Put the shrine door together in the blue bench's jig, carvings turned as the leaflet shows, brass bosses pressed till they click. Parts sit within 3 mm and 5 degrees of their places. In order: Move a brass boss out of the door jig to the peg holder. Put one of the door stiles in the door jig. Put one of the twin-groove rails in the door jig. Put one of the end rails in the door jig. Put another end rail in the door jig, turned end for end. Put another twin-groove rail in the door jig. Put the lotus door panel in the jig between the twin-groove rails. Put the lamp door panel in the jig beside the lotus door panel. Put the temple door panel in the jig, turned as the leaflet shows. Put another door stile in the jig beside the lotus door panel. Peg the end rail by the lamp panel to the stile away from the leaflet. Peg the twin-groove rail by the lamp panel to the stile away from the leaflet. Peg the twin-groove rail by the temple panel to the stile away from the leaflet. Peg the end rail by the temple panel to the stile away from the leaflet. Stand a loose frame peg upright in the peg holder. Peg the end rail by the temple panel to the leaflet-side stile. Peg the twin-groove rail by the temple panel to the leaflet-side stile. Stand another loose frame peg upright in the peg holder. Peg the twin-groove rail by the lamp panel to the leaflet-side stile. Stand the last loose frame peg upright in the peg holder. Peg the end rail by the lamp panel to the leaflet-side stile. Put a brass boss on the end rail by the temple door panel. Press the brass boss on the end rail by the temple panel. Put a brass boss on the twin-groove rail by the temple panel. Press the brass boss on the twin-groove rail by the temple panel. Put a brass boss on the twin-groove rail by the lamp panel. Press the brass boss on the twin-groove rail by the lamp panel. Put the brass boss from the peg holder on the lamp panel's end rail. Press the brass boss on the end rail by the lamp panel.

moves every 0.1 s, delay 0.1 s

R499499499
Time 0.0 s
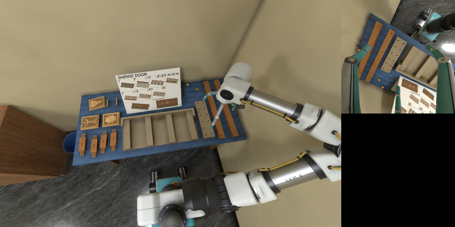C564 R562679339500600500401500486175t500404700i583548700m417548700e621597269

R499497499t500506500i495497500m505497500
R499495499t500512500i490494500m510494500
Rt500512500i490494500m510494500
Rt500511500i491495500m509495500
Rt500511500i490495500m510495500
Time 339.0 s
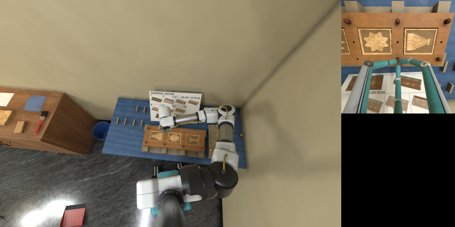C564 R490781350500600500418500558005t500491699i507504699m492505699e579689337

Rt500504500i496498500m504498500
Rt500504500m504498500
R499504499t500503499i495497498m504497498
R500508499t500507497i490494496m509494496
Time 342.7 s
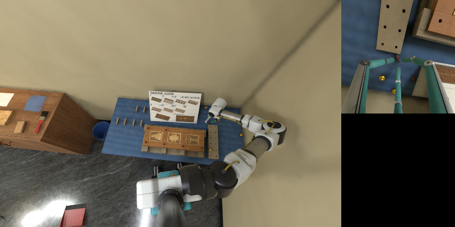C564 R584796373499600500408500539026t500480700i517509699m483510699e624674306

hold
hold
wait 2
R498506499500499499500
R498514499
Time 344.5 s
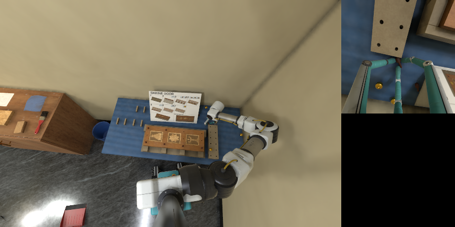C564 R584806374501600500408500538018t500485700i514508700m487507699e621679309

Rt500501500i499500500m504498500
Ri500500499m504498500
Rm504498500
R499500498m504498500
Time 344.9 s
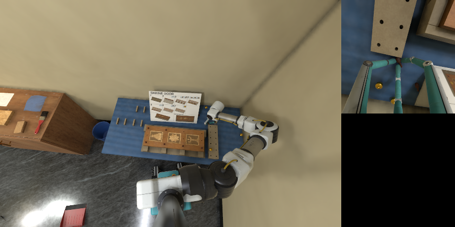C564 R584806374500600500408500538013t500487700i514508699m492505699e621679309

Ri501500501m504498500
Rm504498500
Rt500502500i499500500m501499500
Rt500503499i497499499m502499499
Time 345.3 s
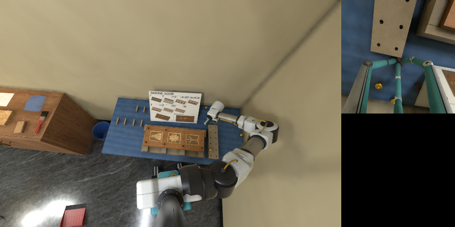C564 R584806374500600500408500538010t500487700i514508699m496502699e621679309

Rt500504499
Ri498498499
hold
hold
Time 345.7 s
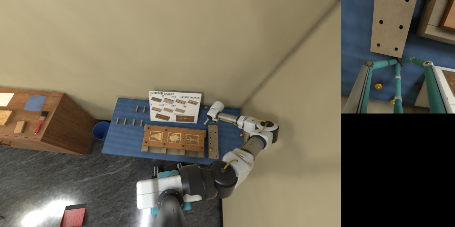C564 R584807374500600500408500538007t500490699i513508699m496502699e621679309

R500499504
R501499509
R501499513e492500510
R501499515i497500500
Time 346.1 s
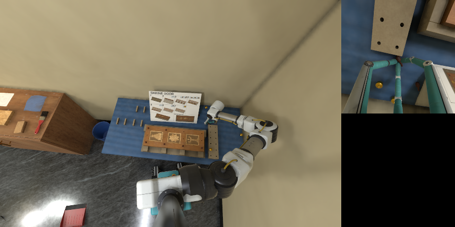C564 R584807376500600500408500538007t500490699i514507699m496502699e620680311

R501499516
R502498515
R502498514
R501499513i498499500
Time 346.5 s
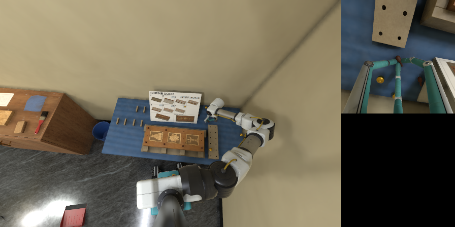C564 R585807381500600500408500538007t500490699i513508699m496502699e617680314

Ri500499500
Rt500499500i501500500m499500500
Rt500498500i501501500m499501500
R499499500t500498500i501502500m498501500
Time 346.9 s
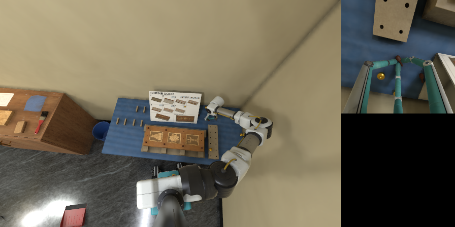C564 R585807384500600500408500538009t500489699i515508699m496502699e616680315

Rt500497500i502502500m497502500
Rt500494500i505504500m493504500
Rt500493500i508505500m489507500
Ri508505501m491506501
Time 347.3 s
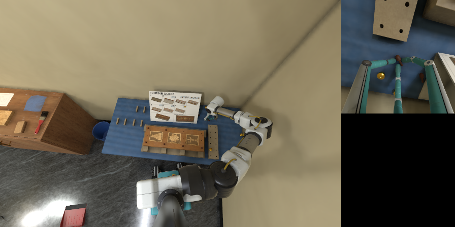C564 R585807384500600500408500538022t500482699i519511699m488506699e616680315

Ri506504501
R499497498i504503501
R500492498m498501500
R500486499
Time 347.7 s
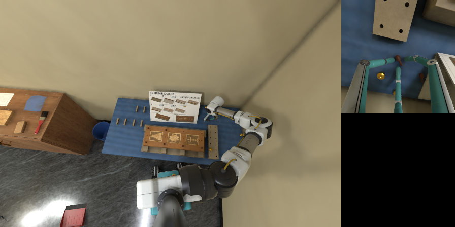C564 R585806384500600500408500538032t500480699i525515700m483510700e616680314

R500482499i497498500
R499482499i495496499
R499486499i494496499
Ri495497500
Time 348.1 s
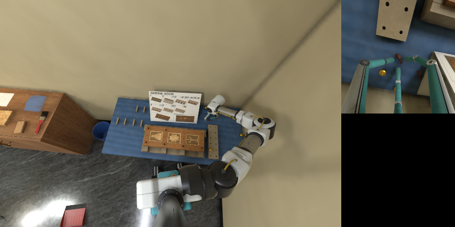C564 R586801384500600500408500538029t500480699i520512699m482510699e618678313

hold
hold
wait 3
R499498497500507500500
R500498495500516500500
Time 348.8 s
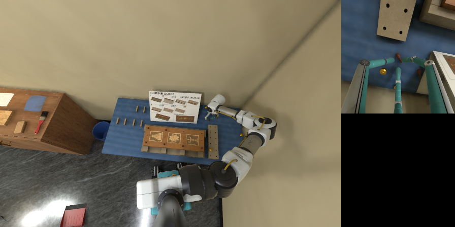C564 R585800384500600500408500540027t500480699i517510700m482510699e618677313

R500497493500525500500
R501497492500530500500e504499496
R500497492500533500500e504498496
R500498492500533500500
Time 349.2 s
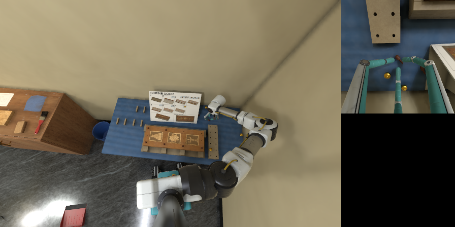C564 R586800382500600500426500567027t500480699i517510700m482510699e620677312

R500500492500526500500
R500502492500518500500
R500501493500510500500
hold
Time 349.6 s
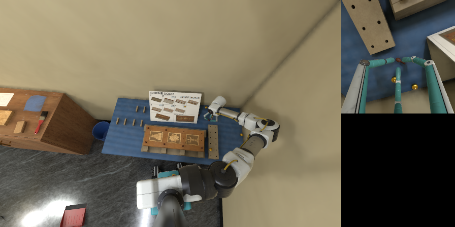C564 R586800379500600500445500583027t500480699i517510700m482510699e621677310

hold
hold
R499499499
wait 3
R499505498501499500500
R500512498
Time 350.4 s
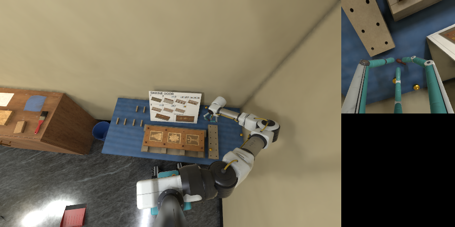C564 R586800379500600500446500584027t500480699i517510700m482510699e621677310

R500516498
R500516499500499500500
R499510499
hold
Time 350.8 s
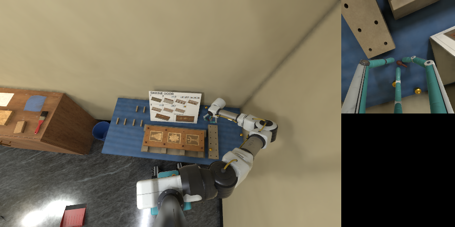C564 R586805379500600500445500584027t500480699i517510700m482510699e620680311

hold
Rt500501500i498499500m502499500
Rt500504500i496498500m504498500
hold
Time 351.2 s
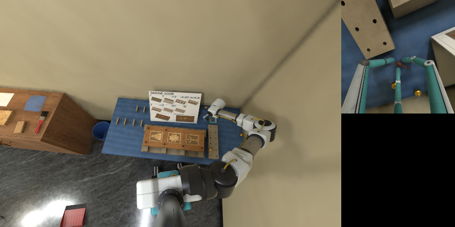C564 R586806379500600500445500583026t500481699i517510699m483510699e619680311

Rt500504500i496498500m504498500
Rt500504500i496498500m504498500
hold
Rt500504500i496498500m504498500
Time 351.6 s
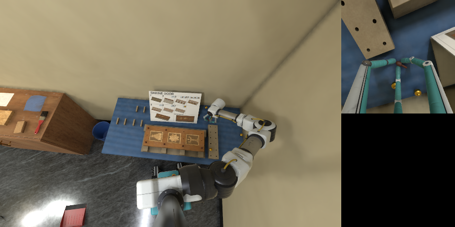C564 R586806379500600500445500583016t500487699i513507699m487507699e619680311

Rt500499500i499500500m501500500
Rt500500499i498499499m502499499
hold
Rt500501500
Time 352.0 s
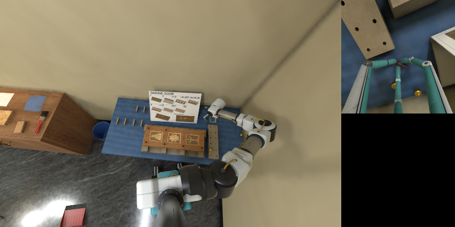C564 R586806379500600500445500583014t500487698i512507699m487507699e619680311

R500500498
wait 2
R500492498
R500482498
R500467499
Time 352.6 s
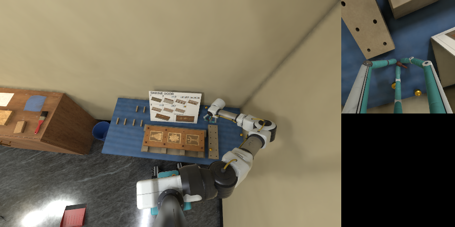C564 R586805379500600500445500583014t500488699i512507699m487507699e620679310

R499459499
R499460499
R499469498e507484496
R499481499e504491497
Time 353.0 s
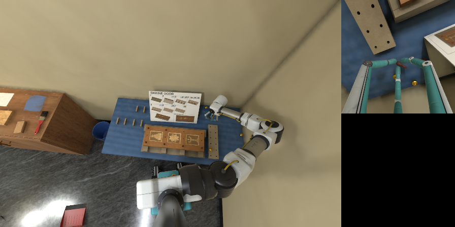C564 R586792379500600501445500583014t500488699i512507699m487507699e624674308

Re501495500
hold
hold
R499498499
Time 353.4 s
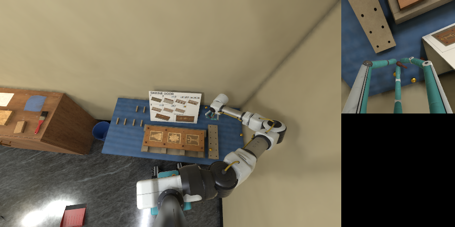C564 R586790379500600500445500583014t500488699i512507699m487507699e624673307

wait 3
R499498499
hold
hold
R499498499 B498501497
